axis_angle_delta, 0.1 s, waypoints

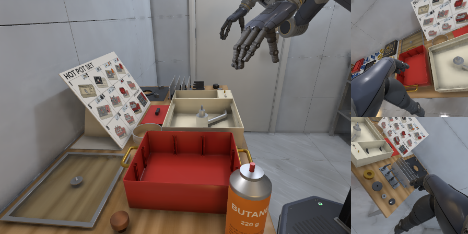R 231 -663 286, 0 0 -100, 100 0 0, 96, tips 15 -12 123, 21 106 124, 4 106 125, -13 107 122, -28 104 102. L 500 -76 283, 0 0 -100, -100 0 0, 96, tips 15 12 123, 21 -106 124, 4 -106 125, -13 -107 122, -28 -104 102. Base. Camera 845 407 399, -22 -87 -43, -96 26 -5

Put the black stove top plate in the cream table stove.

left index: -0.2 0.0 0.0; middle: 0.0 1.9 -0.1; ring: 0.0 1.1 0.1; little: 0.0 0.2 0.1
